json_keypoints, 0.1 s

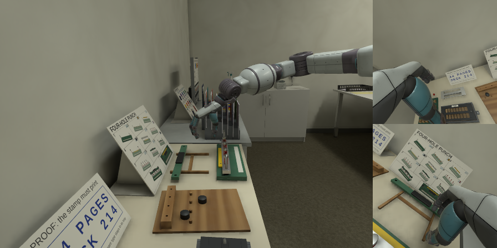R 705 -554 120, 6 0 -100, 100 -8 6, 58, tips 21 17 153, 34 95 155, 9 95 154. L 725 149 589, 0 0 -100, -99 -12 0, 119, tips 22 14 152, 30 -130 154, 6 -130 154. Camera 868 541 479, -7 -96 -26, -100 8 -4
{"right": {"points": [698.3, -553.1, 240.2, 666.3, -550.5, 118.2, 743.7, -556.7, 122.6], "thumb": [21.5, 16.5, 153.5], "index": [33.5, 94.7, 154.5], "middle": [9.0, 94.5, 154.4]}, "left": {"points": [724.7, 148.5, 709.5, 655.6, 140.7, 589.4, 793.7, 157.1, 589.5], "thumb": [21.5, 13.6, 151.9], "index": [29.9, -129.6, 153.6], "middle": [5.8, -130.1, 154.5]}}

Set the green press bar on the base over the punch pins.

{"right": {"points": [727.8, -539.6, 236.1, 699.7, -536.8, 113.9, 772.2, -543.9, 118.9], "thumb": [21.5, 15.5, 153.5], "index": [33.5, 93.7, 154.5], "middle": [9.0, 93.5, 154.4]}, "left": {"points": [724.9, 148.7, 709.4, 655.8, 140.8, 589.4, 793.8, 157.1, 589.4]}}
